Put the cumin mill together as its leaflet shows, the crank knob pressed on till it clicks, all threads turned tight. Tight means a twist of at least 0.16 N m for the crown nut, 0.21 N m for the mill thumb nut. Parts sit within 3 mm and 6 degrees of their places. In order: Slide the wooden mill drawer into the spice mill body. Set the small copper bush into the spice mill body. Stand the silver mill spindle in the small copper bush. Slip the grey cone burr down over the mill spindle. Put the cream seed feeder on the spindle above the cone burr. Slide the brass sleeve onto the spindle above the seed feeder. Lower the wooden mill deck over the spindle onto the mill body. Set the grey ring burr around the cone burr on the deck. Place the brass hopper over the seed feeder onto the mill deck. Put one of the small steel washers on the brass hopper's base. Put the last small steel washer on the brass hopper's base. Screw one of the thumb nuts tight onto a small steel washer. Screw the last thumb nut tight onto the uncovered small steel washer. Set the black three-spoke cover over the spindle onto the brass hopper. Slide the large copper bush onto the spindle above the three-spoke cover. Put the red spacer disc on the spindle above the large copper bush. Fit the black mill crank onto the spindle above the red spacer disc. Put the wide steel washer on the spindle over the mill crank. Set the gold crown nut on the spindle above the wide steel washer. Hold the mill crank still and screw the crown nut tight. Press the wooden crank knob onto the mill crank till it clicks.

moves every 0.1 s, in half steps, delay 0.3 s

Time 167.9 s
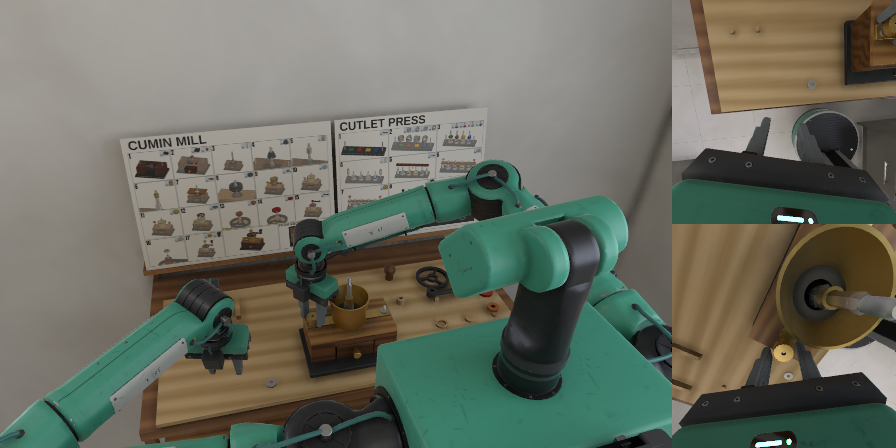C533 R487705464500600501585500447036e576622464 L447693418501596526600500497040e398646325

R503498499500390500500
R503498499500390500500
R503498499502390501500
R503498497500392500500e499512502
R503498499500390500500
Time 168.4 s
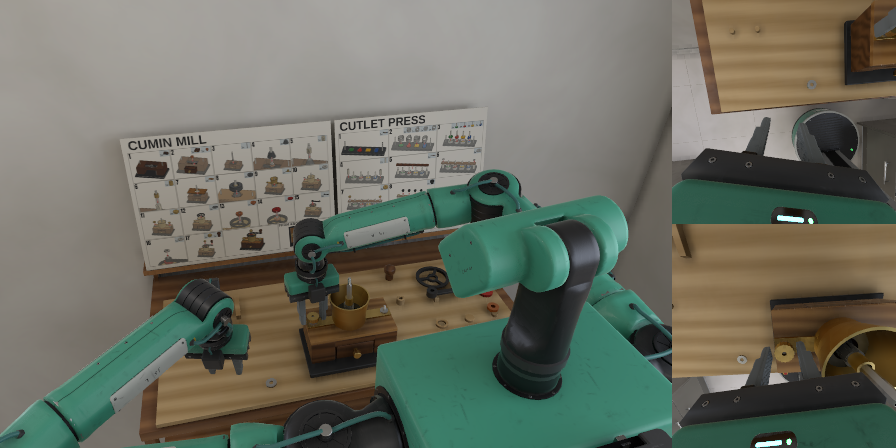C533 R487705464500600500590500544036e577628466 L447693418501596526600500497040e398646325

R503498499500390500500
R503498499500390500500
R503498499500390500500
R503498499500390500500
R503498499500392500500
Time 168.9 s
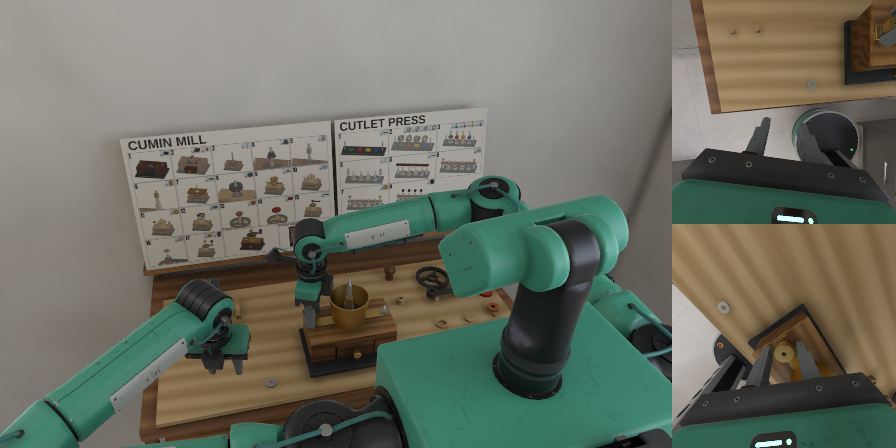C533 R487705464500600500501500600036e578633467 L447693418501596526600500497040e398646325

R503498499500392500500
R503498497500390500500
R503498497500388500500
R503498499500390500500
R503498499500390500500e496504499
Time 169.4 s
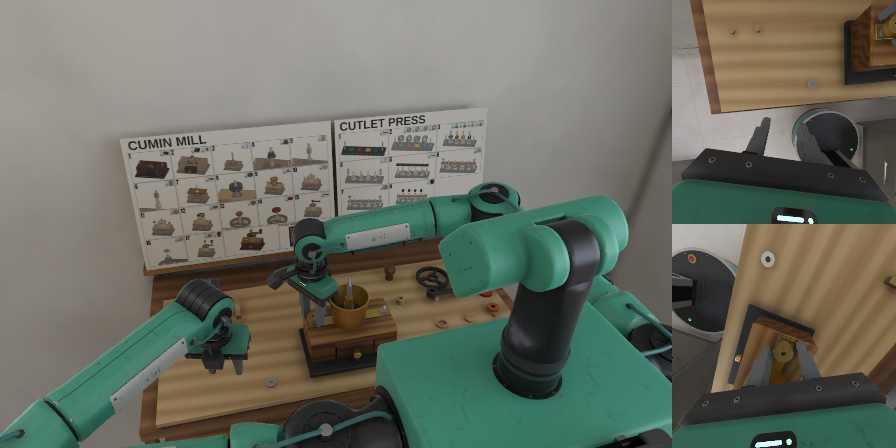C533 R487705464500600500422500562036e579636468 L447693418501596526600500497040e398646325

R503498499500390500500
R501498498500390500500
R503498499500390500500
R503498499500390500500
R503498499502390501500
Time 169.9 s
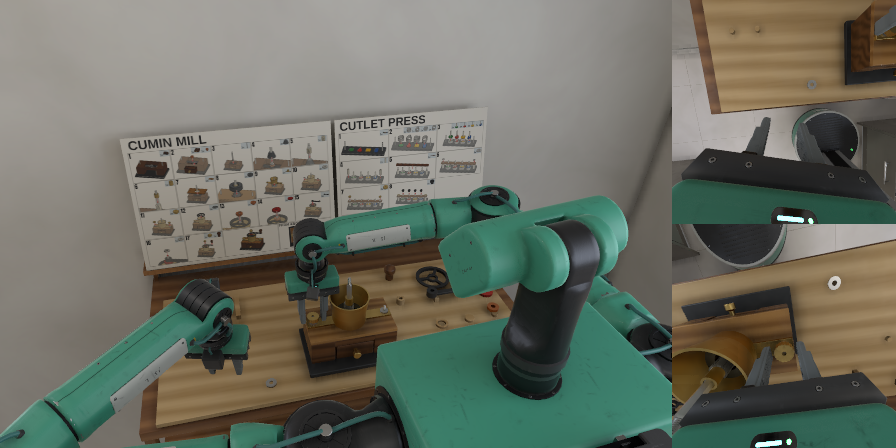C533 R487705464500600500410500457036e579638468 L447693418501596526600500497040e398646325

R503498499502410501500
R503498497500454500500
R503498499500488500488
R503498499
R503498499500500500500
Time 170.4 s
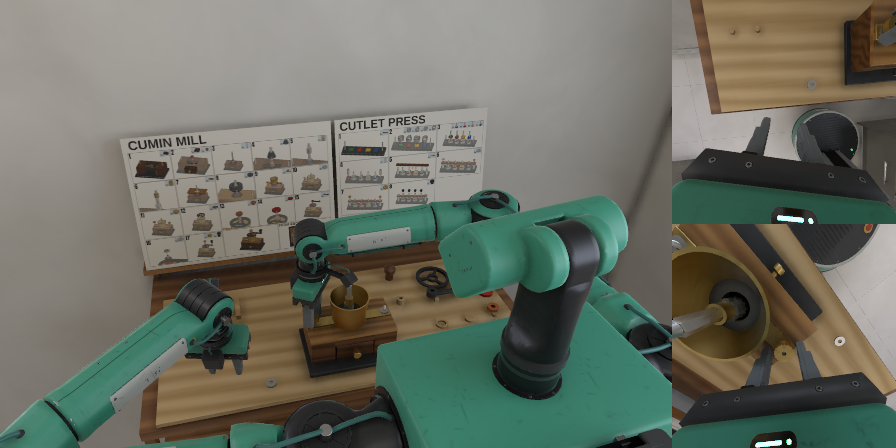C533 R487705464500600501477501403036e579640469 L447693418501596526600500497040e398646325

hold
R503498499500520500500
R503498499500564500500
R503498499500596500500
R503498499500608500500
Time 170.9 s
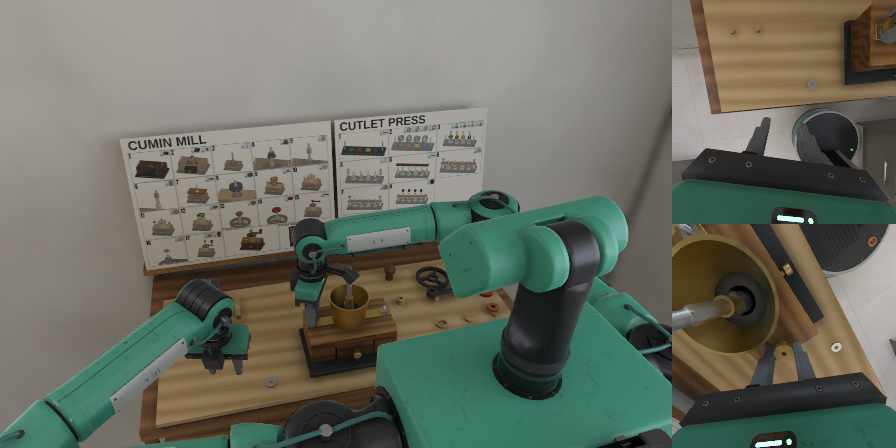C533 R487705464500600500478500402027e579640469 L447693418501596526600500497040e398646325

R503498499500610500500e497486497
R503498499500610500500
R503498499500608500500
R503498499502610501500
R503498499502610501500
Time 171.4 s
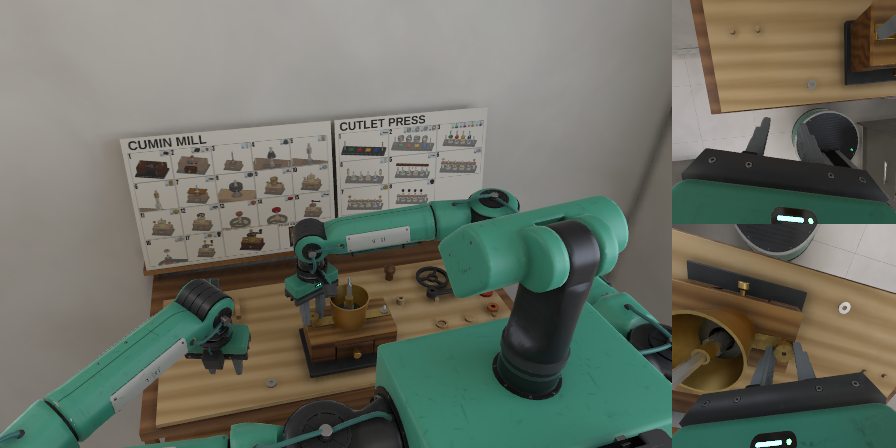C533 R487705464500600500415500447027e579638468 L447693418501596526600500497040e398646325

R503498499499610502500
R503498499499610502500
R501498498500612500500
R501498498502610501500
R501498498502608501500
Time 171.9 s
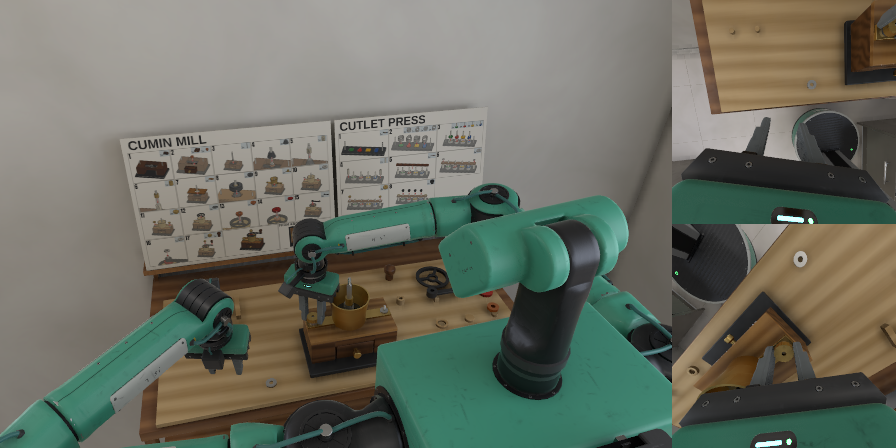C533 R487705464500600500415500552027e579636468 L447693418501596526600500497040e398646325

R501498498501610503500
R503498499499610502500e495484496
R503498499499610502500
R503498499500610500500
R503498499500610500500
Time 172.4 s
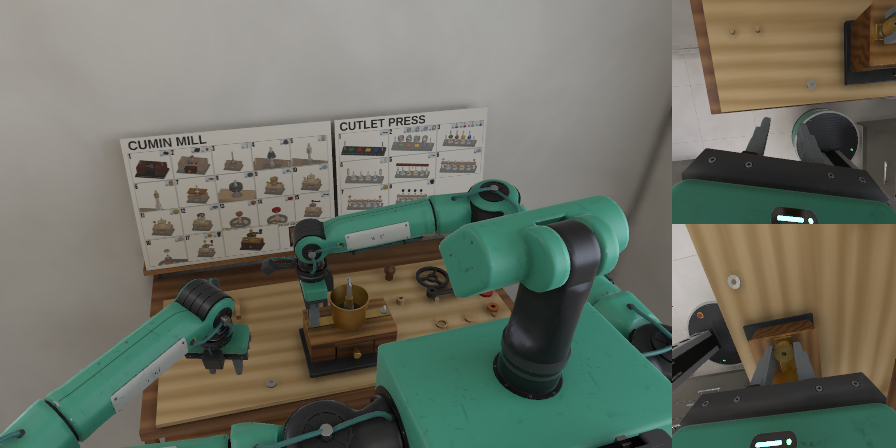C533 R487705464500600500499500600027e578632467 L447693418501596526600500497040e398646325

R501498498500610500500
R503498499500610500500
R503498499500612500500
R503498499500610500500
R503498499500610500500
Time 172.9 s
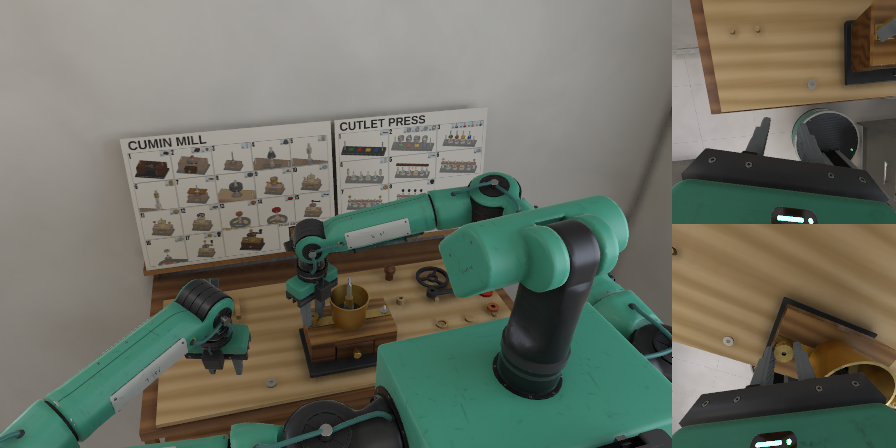C533 R487705464500600500584500554027e577628466 L447693418501597526600500497040e398646325

R503498499500608500500
R503498499500610500500
R503498499500610500500e486474486
R503498499500610500500
R503496499500590500500
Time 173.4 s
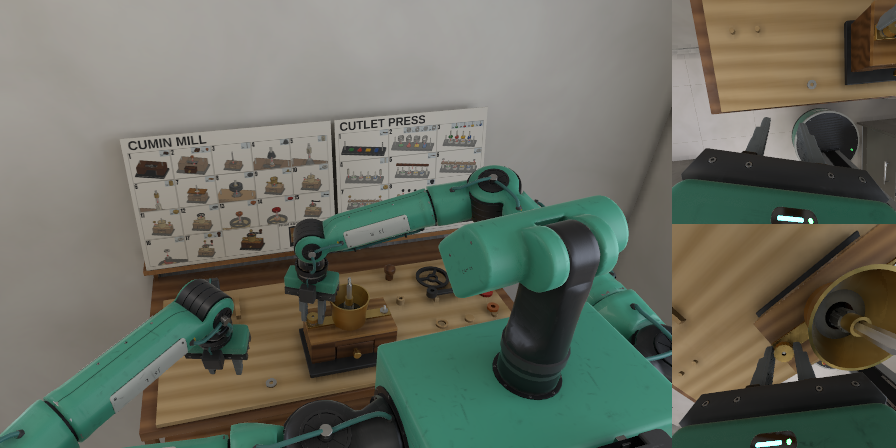C533 R487705464500600500591500458027e576623464 L447693418501596526600500497040e398646325

R503496499500548500500
hold
hold
R503496499500500500510
R503496499500500500509
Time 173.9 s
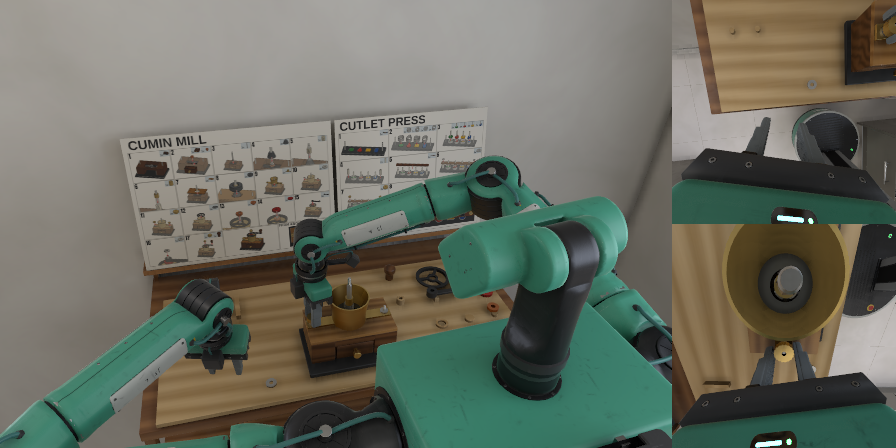C533 R487705464500600500541500409027e575619462 L447693418501597526600500497040e398646325

hold
hold
R503500497500494500500
R503500497500458500500
R503500499500418500500
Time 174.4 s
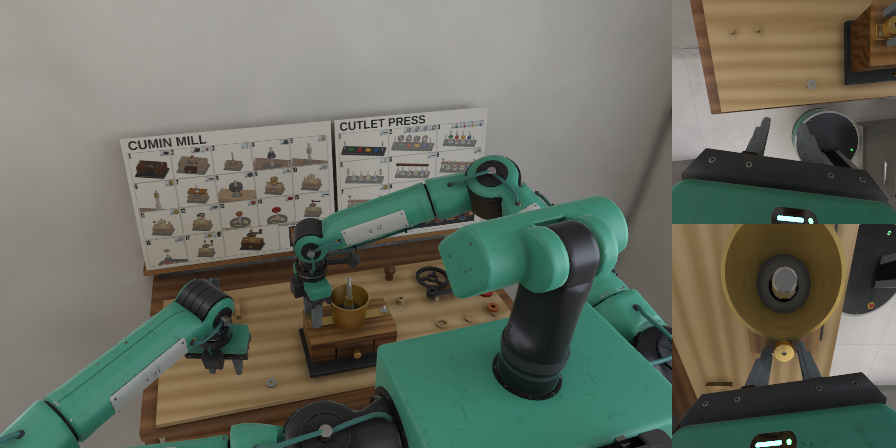C533 R487705464500600500540500408036e575618462 L447693418501596526600500497040e398646325

R503500499502396501500
R503498499502390501500
R503498499500390500500
R503498499500392500500
R503498499500390500500
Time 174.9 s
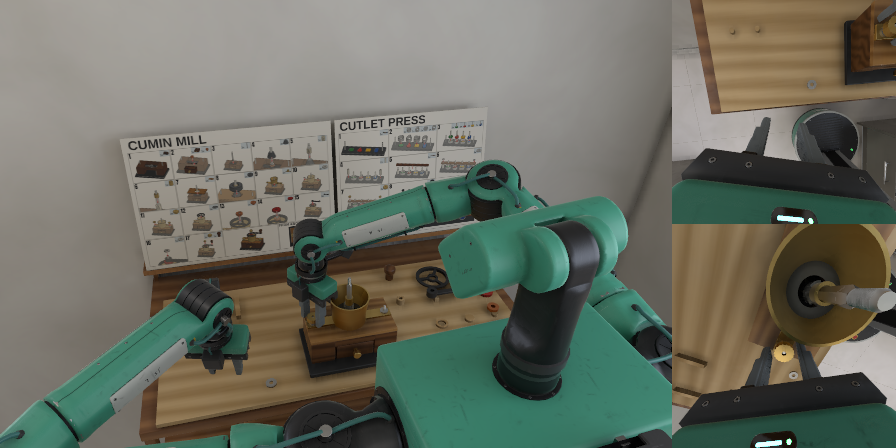C533 R487705464500600500579500439036e576622464 L447693418501596526600500497040e398646325

R503498499500390500500
R503498499502390501500
R503498499502390501500
R503498499500392500500
R503498499500390500500
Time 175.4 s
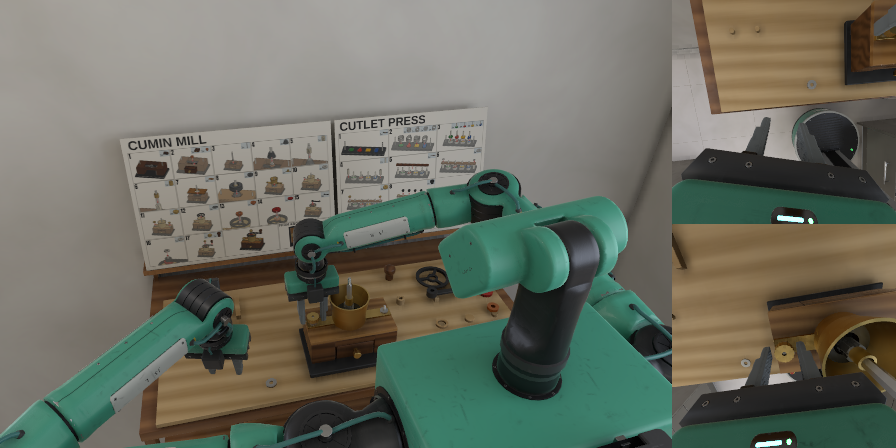C533 R487705464500600500590500544036e578629466 L447693418501596526600500497040e398646325

R503498499500390500500
R503498497500392500500e497510501
R503498499500390500500
R503498499500390500500
R503498499500390500500
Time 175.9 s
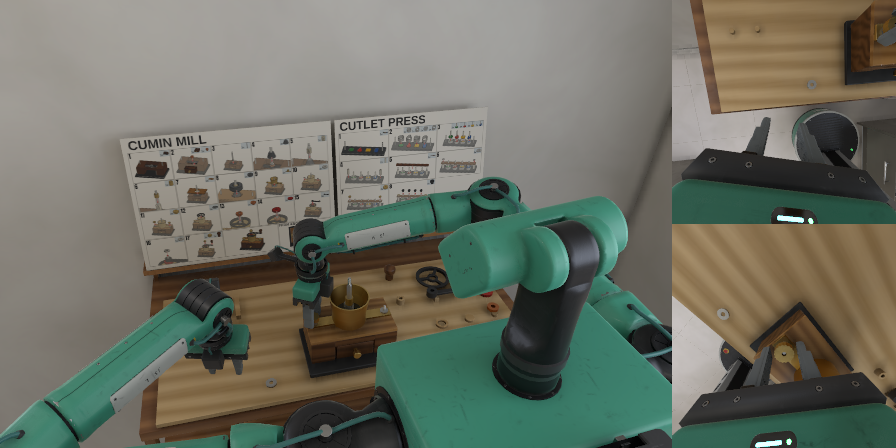C533 R487705464500600500511500599036e578633467 L447693418501596526600500497040e398646325

R503498499500390500500
R503498497500390500500
R503498497500390500500
R503498499500390500500
R503498499500392500500
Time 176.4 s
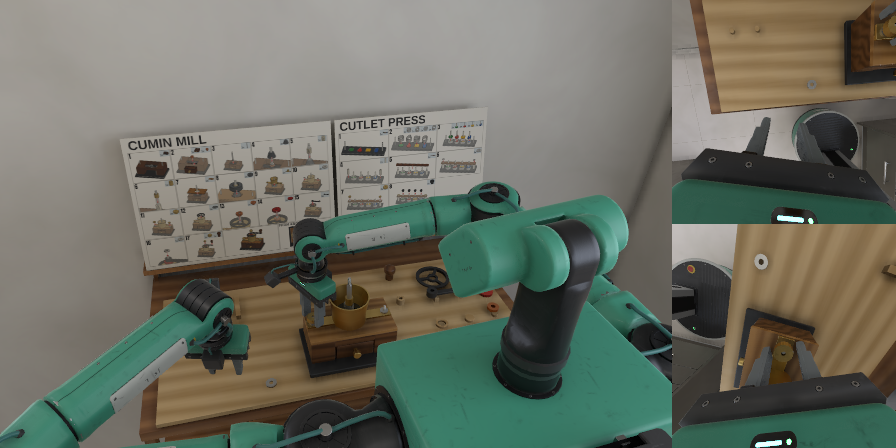C533 R487705464500600500422500562036e579636468 L447693418501597526600500497040e398646325

R503498499500390500500
R503498499500390500500
R503498499500390500500
R503498499502390501500e496500499
R503498499502390501500
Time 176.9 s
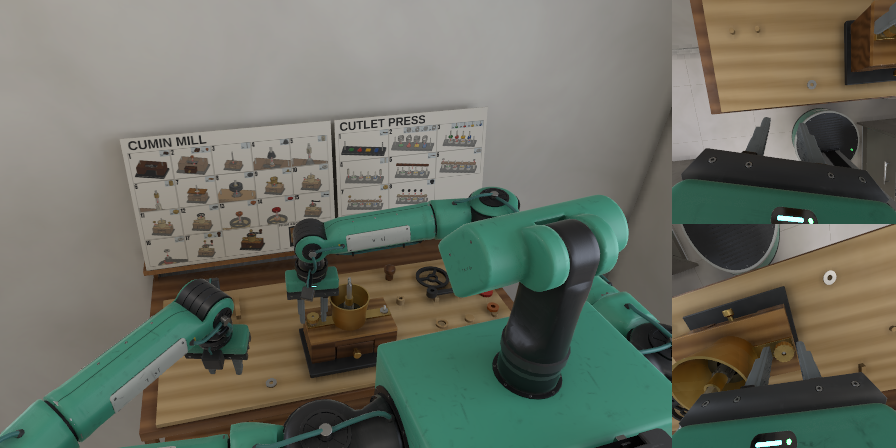C533 R487705464500600500406500466036e579639468 L447693418501596526600500497040e398646325

R503498499500396500500
R503498499500430500500
R503498499500472500488
hold
hold
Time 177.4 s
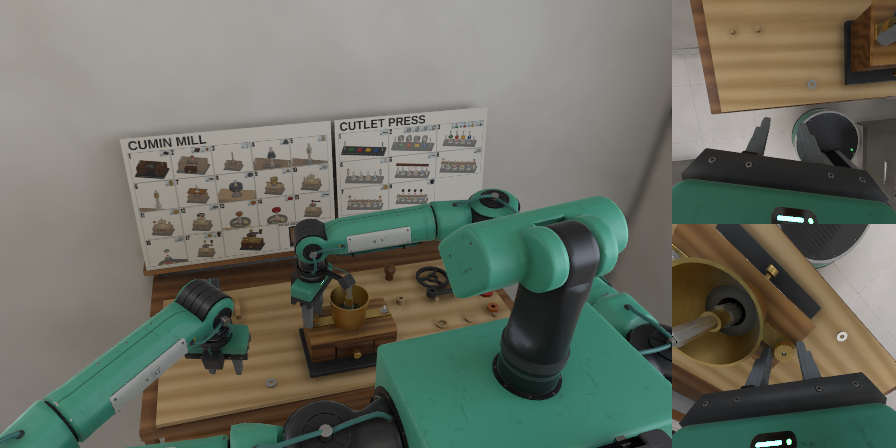C533 R487705464500600500474500404036e579640469 L447693418501596526600500497040e398646325

hold
R503498499500506500500
R503498499500540500496
R503498499500582500500
R503498499500604500500
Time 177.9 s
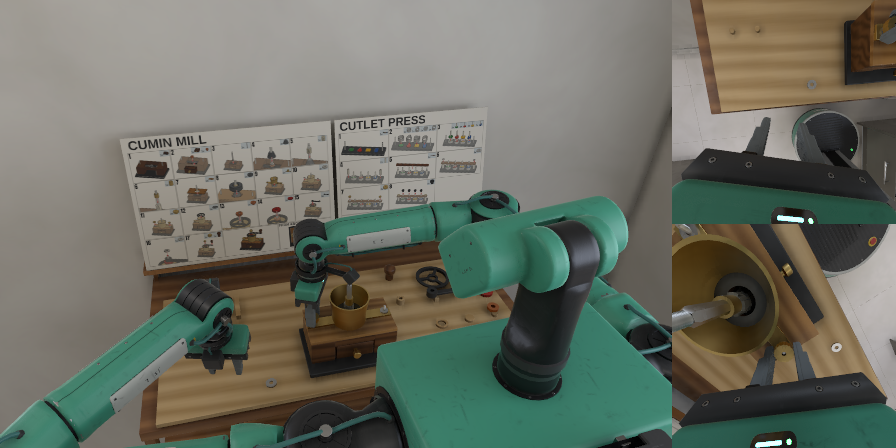C533 R487705464500600500479500402028e579640469 L447693418501596526600500497040e398646325

R503498499500608500500
R503498499500610500500
R503498499500610500500
R503498499502612501500
R503498499502610501500
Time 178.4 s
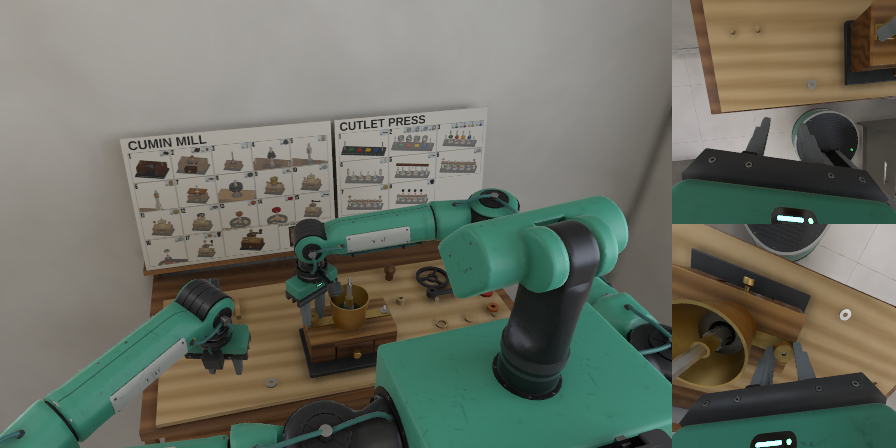C533 R487705464500600500416500447027e579639468 L447693418501596526600500497040e398646325

R503498499500610500500
R503498499499610502500e497486497
R503498499499610502500
R503498499502610501500
R503498499500610500500
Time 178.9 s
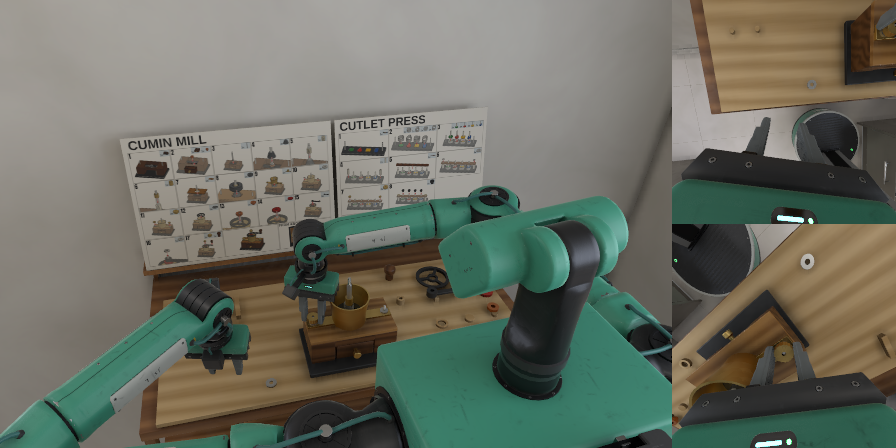C533 R487705464501600500410500544027e579636468 L447693418501596526600500497040e398646325

R503498499500610500500
R503498499500610500500
R503498499500610500500
R503498499502610501500
R503498499502610501500
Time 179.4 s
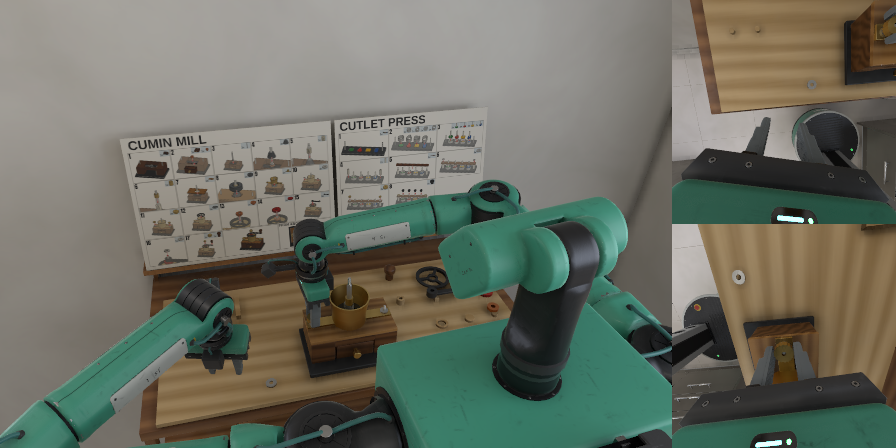C533 R487705464500600500489500599027e578633467 L447693418501596526600500497040e398646325

R503498499500610500500
R503498499500610500500
R503498499500610500500
R503498499500610500500e492480493
R503498499500610500500
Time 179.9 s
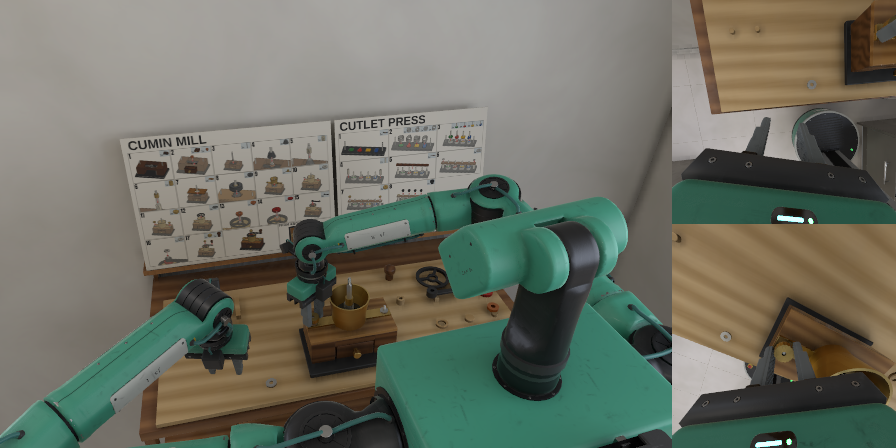C533 R487705464500600500578500562027e578630466 L447693418501596526600500497040e398646325

R503498499502610501500
R503498499502610501500
R503498499500610500500
R503498499500610500500
R503498499500606500500
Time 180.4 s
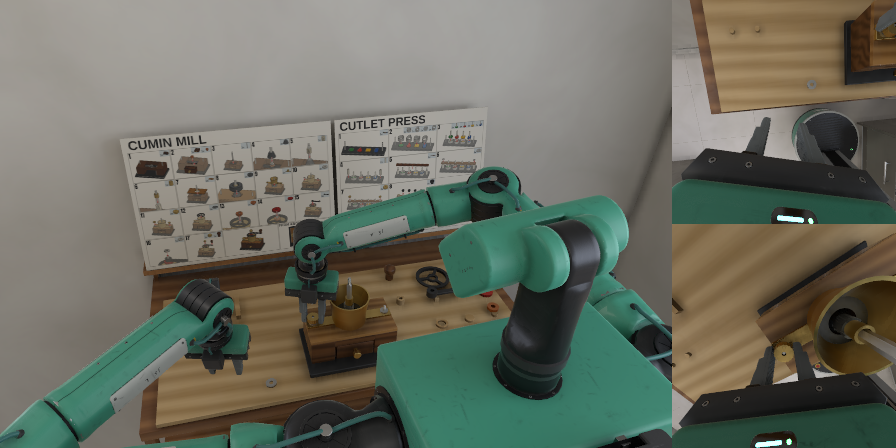C533 R487705464500600501594500467027e576624465 L447693418501596526600500497040e398646325

R503496499500570500500
R503496499500526500500
hold
hold
R503496499500500500510
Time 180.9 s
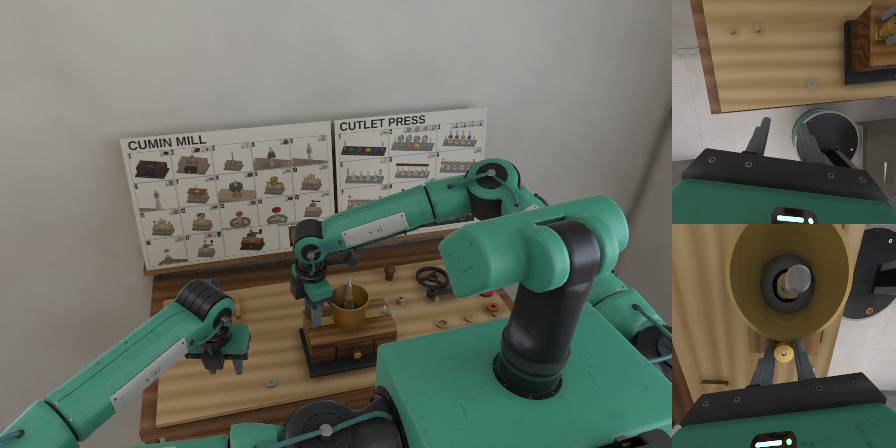C533 R487705464500600500542500409027e575620463 L447693418501596526600500497040e398646325

R503496499500500500509
hold
hold
R503500497500480500500
R503500497500438500500
